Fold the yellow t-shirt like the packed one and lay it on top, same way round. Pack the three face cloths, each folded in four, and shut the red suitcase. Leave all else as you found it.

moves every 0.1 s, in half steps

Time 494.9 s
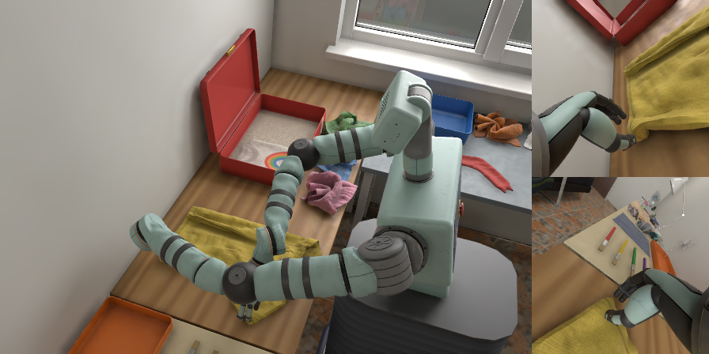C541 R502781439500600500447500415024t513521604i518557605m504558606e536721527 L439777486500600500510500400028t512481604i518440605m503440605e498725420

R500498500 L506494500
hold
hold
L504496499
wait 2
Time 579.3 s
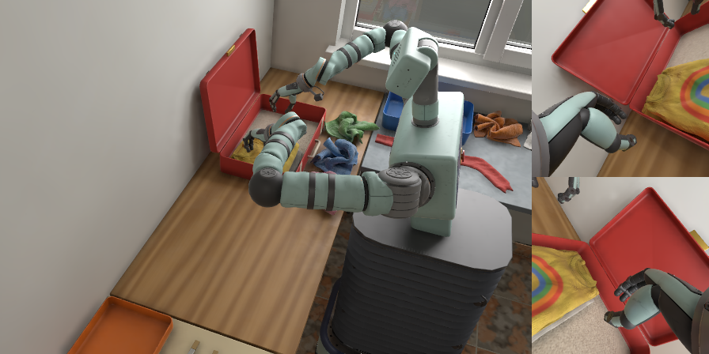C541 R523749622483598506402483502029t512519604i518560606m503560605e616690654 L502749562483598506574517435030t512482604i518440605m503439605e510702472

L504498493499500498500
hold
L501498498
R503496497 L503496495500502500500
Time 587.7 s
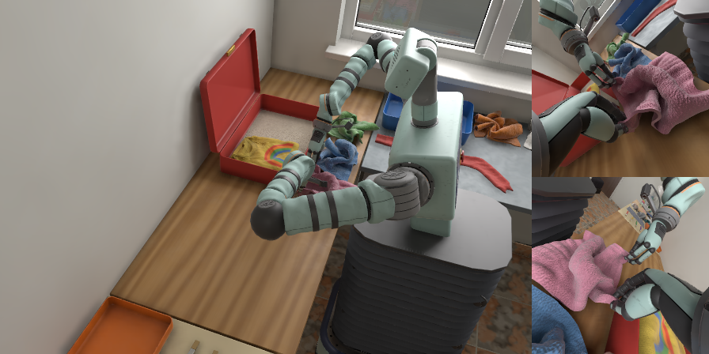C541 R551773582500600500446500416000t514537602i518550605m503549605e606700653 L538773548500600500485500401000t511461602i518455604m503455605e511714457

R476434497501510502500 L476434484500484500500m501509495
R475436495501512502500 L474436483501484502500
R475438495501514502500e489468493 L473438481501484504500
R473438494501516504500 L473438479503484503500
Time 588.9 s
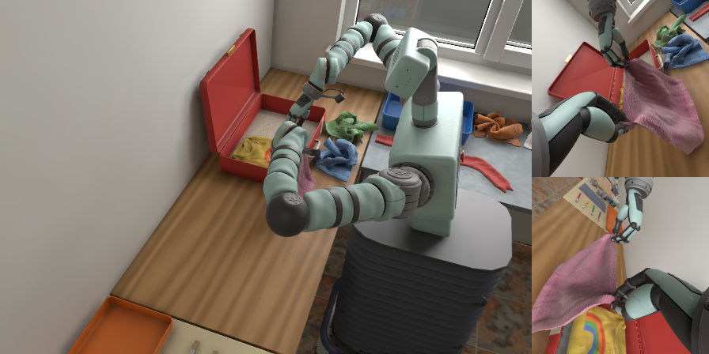C541 R532734575492600503421496439000t513537602i518550605m503549605e596682647 L517734532493600503524505403000t511461602i518455604m505455605e520686434

R472450477500514506500 L466450464502486506500
R472450475500512506500 L468450464504488505500
R470450471502512506500 L468450462504488505500
R472452469502512506500 L467452460502488506500
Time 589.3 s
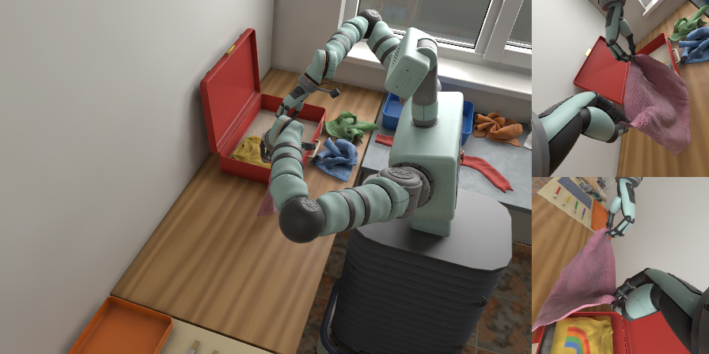C541 R525723569489599504415493448000t513537602i518550605m503550605e589677642 L509723524489599505533508406000t511461602i518455604m505455605e526681426

R471454467500512506500m501490495e464470465 L468454457502488506500
R471454465500512506500 L468454457504488505500
R470454463500512506500 L468456455503488503500
R468456462500512508500 L465456452503488503500
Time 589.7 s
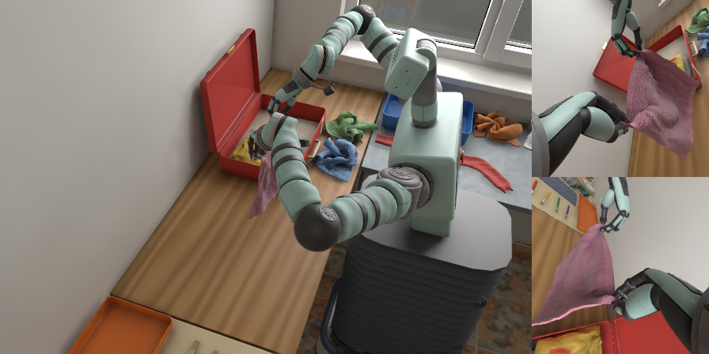C541 R517714561485599505411489456001t513537602i518549605m504550605e581670634 L501714514485599506541512410000t511461602i518455604m505455605e534679419

R467458460500512508500 L465458452502488506500
R471460459500512506500 L467460452502488506500
R478468467499510504500 L473468460502490506500
R483478478501506504500 L483476472501492504500
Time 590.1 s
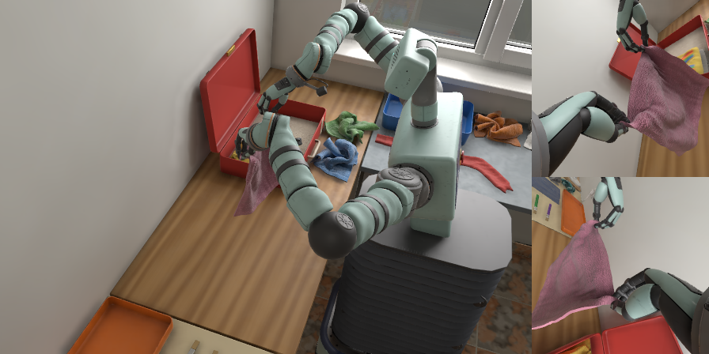C541 R510706552482598506408485463001t513537602i518549605m504551605e575664624 L493706504481598507548516414000t511461602i518455604m505455605e540677413

R491488492501504504500 L492486486
R501496502
hold
hold
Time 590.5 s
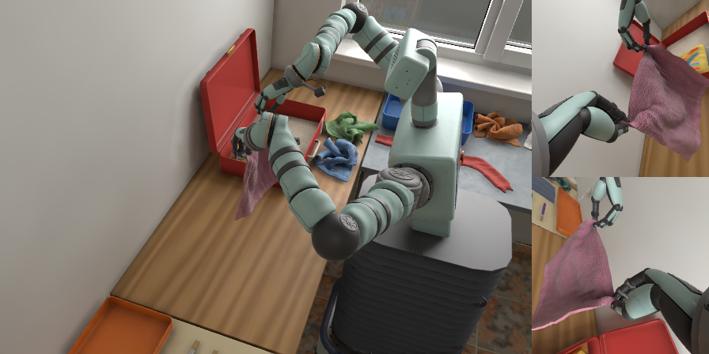C541 R509704550480598507408484464001t513537602i518549605m504551605e573663622 L492704502481598507549516415000t511461602i518455604m505455605e541677413

hold
hold
hold
hold
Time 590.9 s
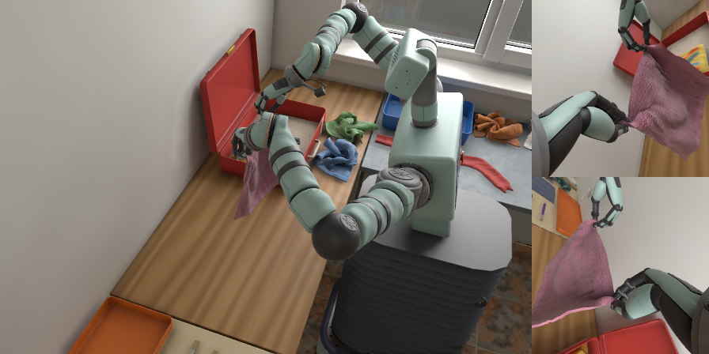C541 R509704550480598507408484464001t513537602i518549605m504551605e573663622 L492704502480598507549516415000t511461602i518455604m505455605e541677413

hold
hold
hold
hold
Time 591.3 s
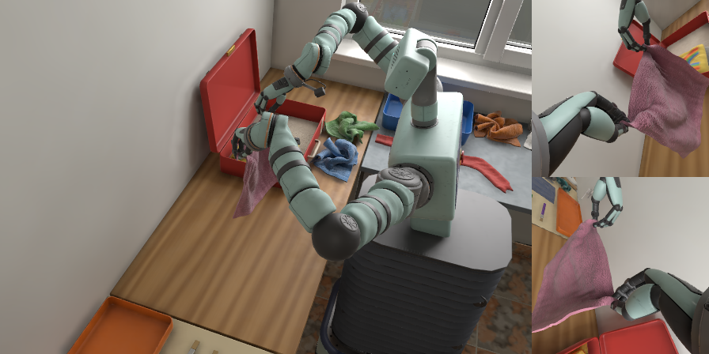C541 R509704550480598507408484464001t513537602i518549605m504551605e573663622 L492704502480598507549516415000t511461602i518455604m505455605e541677413

hold
hold
hold
hold
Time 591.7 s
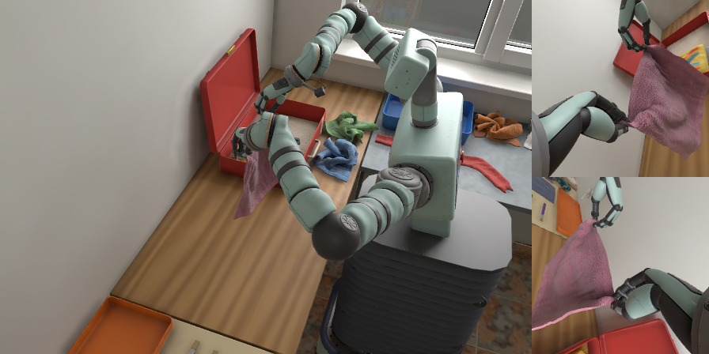C541 R509704550480598507408484464001t513537602i518549605m504551605e573663622 L492704502480598507549516415000t511461602i518455604m505455605e541677413

hold
hold
hold
hold
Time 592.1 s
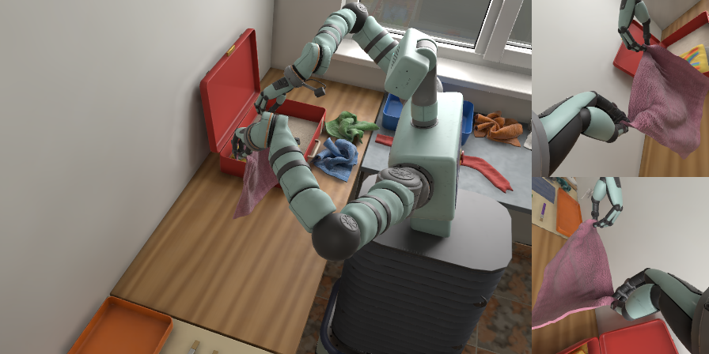C541 R509704550480598507408484464001t513537602i518549605m504551605e573663622 L492704502480598507549516415000t511461602i518455604m505455605e541677413

hold
hold
hold
hold
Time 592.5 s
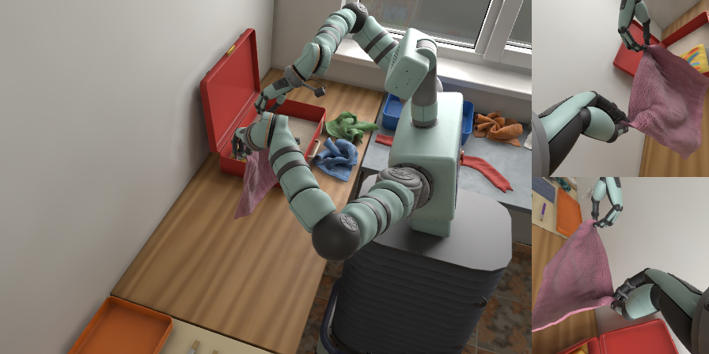C541 R509704550480598507408484464001t513537602i518549605m504551605e573663622 L492704502480598507549516415000t511461602i518455604m505455605e541677413

hold
hold
hold
hold
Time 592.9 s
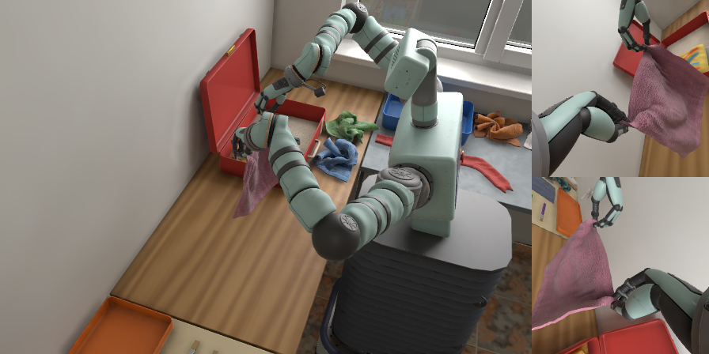C541 R509704550480598507408484464001t513537602i518549605m504551605e573663622 L492704502480598507549516415000t511461602i518455604m505455605e541677413

hold
hold
hold
hold
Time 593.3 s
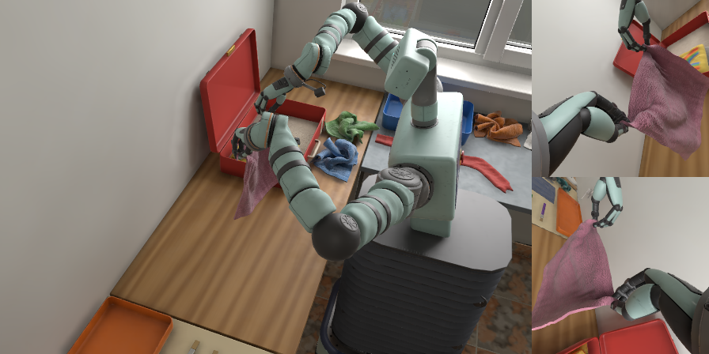C541 R509704550480598507408484464001t513537602i518549605m504551605e573663622 L492704502480598507549516415000t511461602i518455604m505455605e541677413

hold
hold
hold
hold
R508506500501494498500 L509506495498502499500
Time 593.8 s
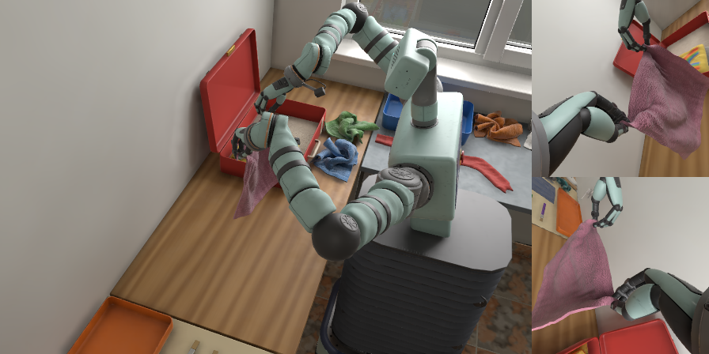C541 R509704550480598507408484464001t513537602i518549605m504551605e573663622 L492704502481598507549516414000t511461602i518455604m505455605e541677413

R515516493501488496500 L516516489497504497500
R521528487500482492500 L521526485496506495500
R526536482499476490500 L526536482496508493500
R526540482501474489500 L526540484495510491500
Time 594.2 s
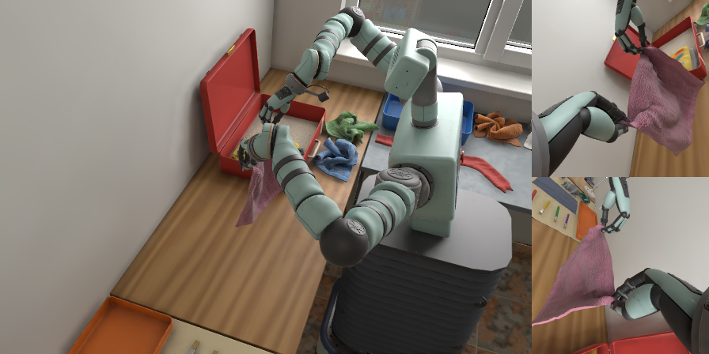C541 R513711546485599504414490450001t513537602i518549605m504551605e572667623 L497711498485599506545512412000t510461602i518455604m505455605e544678410

R524540482501474489500 L525540484495510491500
R521542485501472489500 L523542487495510489500
R520544490499472490500 L519544488493510492500
R519546492499476490500 L518544490495508491500
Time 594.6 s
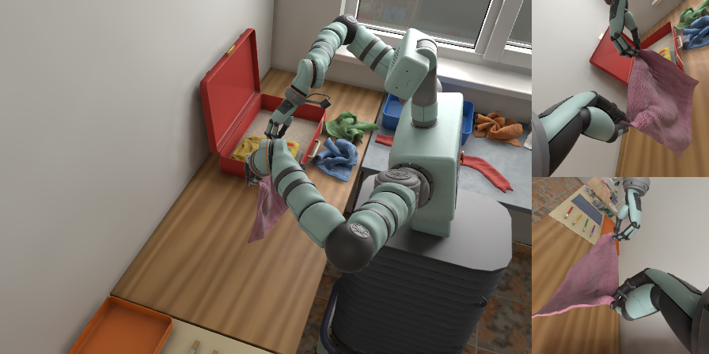C541 R517721542493600502425496434001t513537602i518550605m504550605e569674624 L501721495492600503539506408000t510461602i518455604m505455605e547679408

R517548493500480492500 L517546493495506491500
R515548493498484492500 L515548493496504493500
R513548496498486492500 L513548494498504494500
R510548497498488494500 L510546497498504494500
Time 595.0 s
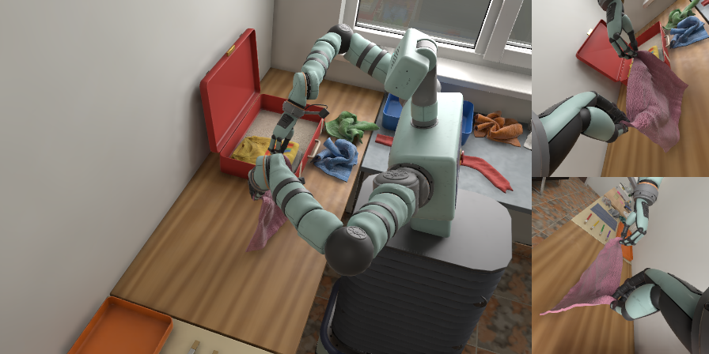C541 R520732541498600501433499425000t514537602i518550605m504550605e566682625 L503733494498600501536502407000t510461602i518455604m505455605e547681407

R504544499498490494500 L504544499496502495500
R493542506499494496500 L493540504497498497500
R484540509 L484536509500494500500e475510514
R476538511 L476538511500494500500e470512517
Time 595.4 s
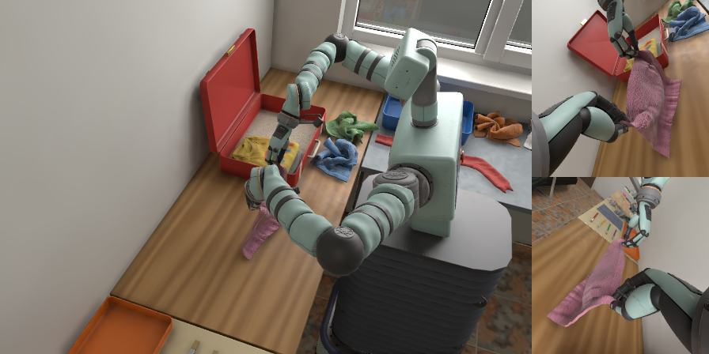C541 R517742541501600500436501423000t514537602i518550605m504550605e565690625 L501742495500600500538500408000t510461602i518455604m505455605e543683409

R469536514 L468534512500494500500
R463534515 L462534513500494500500
R461532516 L461532516501494502500
R465530515 L463530515501494502500
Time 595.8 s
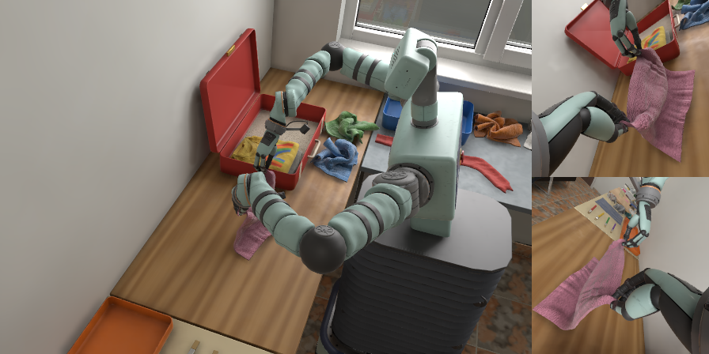C541 R509750544501600500436501423000t514537602i518550605m504550605e563697624 L492751498500600501542500409000t510461602i518455604m505455605e536687413

R467530514 L466528512498492501500
R467530514 L466528512498492501500
R465528515 L465528515501492502500
R465526515 L465526515501492502500
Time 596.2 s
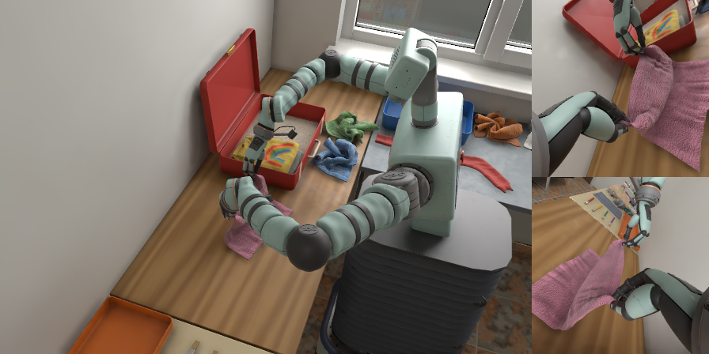C541 R500758547501600500436501423000t514537602i518550605m504550605e561703622 L484758501500600500547500412000t510461602i518455604m505455605e530692418

R463524515 L462524513501492502500
R463524515 L462524513501492502500
R465522515 L465522515500492500500
R471518513 L471516513498494501500
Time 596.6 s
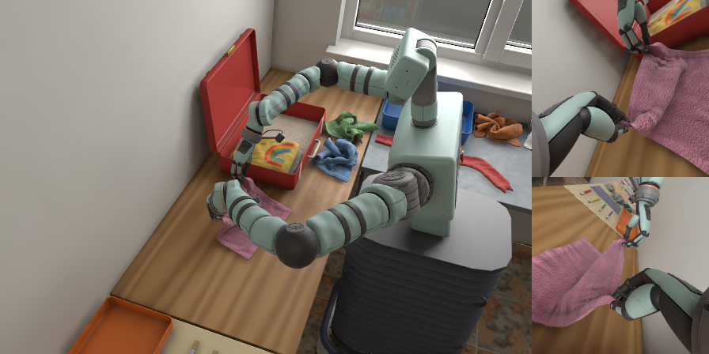C541 R492764551501600500436501423000t514537602i518550605m504550605e559709618 L475764504501600500552500415000t510461602i518455604m505455605e525697424

R480512510 L480510508499496502500
R492504507 L491502505501496502500
L499498502
hold
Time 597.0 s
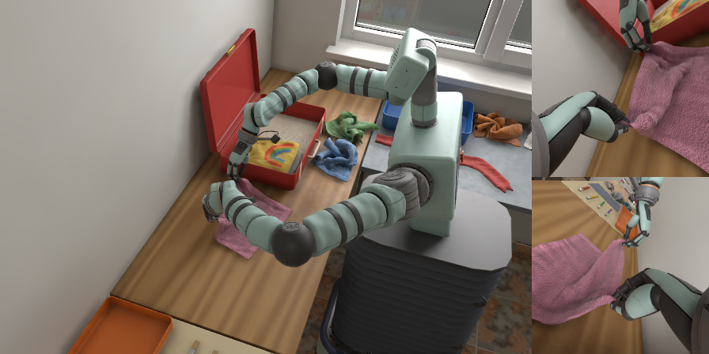C541 R489765551500600500436500423000t514537602i518550605m504550605e559711617 L473765505500600500554500416000t510461602i518455604m505455605e523699426

hold
R502496501
hold
L504496501
R503496503 L505494503
hold
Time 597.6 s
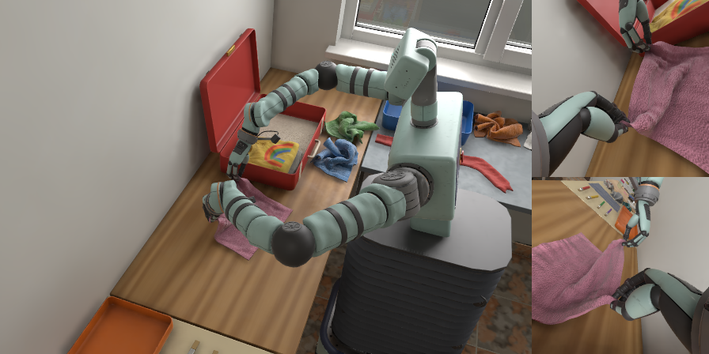C541 R489765552500600500436500423000t514537602i518550605m504550605e559710617 L473765505500600500554500416000t510461602i518455604m505455605e523698426

hold
hold
R515496500499504502500 L508498500501504502500e499496502
R528496496499508502500e509488516 L516498499502506501500
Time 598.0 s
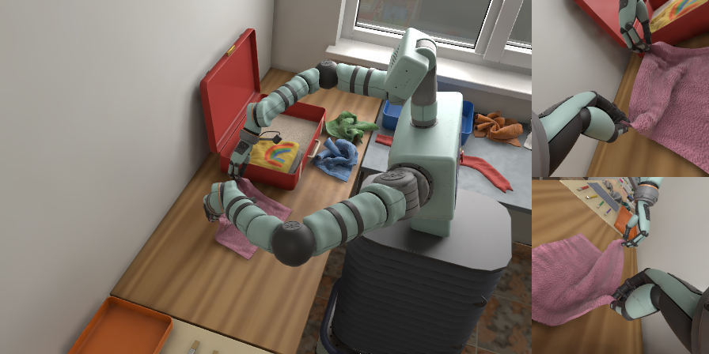C541 R491765552499600500435499424000t514537602i518550605m504550605e559710618 L474765505499600501552501415000t510461602i518455604m505455605e523698426

R541498492497514503500e511484522 L525498499505510503500
R550498487495520506500 L530500497505512503500
R554500486495520504500 L532502495505512503500
R554502486495520504500 L532504495506514505500
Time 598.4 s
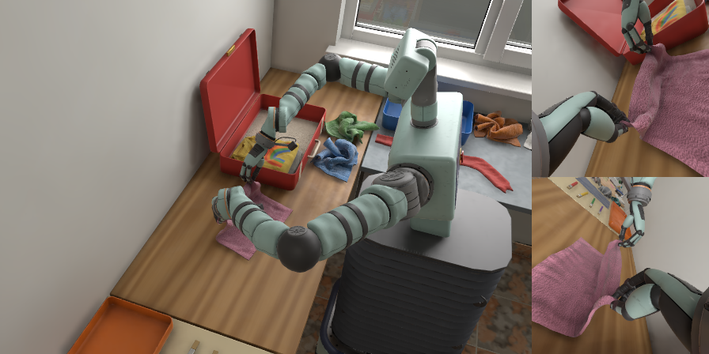C541 R501765549496600497425495434000t514537602i518550605m504550605e562707623 L480766504497600505544506411000t510461602i518455604m505455605e526698422

R552506484494520508500 L531508493509514503500
R549508483493518511500 L532508488512512505500
R549514481491518511500 L531512486514512504500
R548522479491518511500 L531518486514514504500
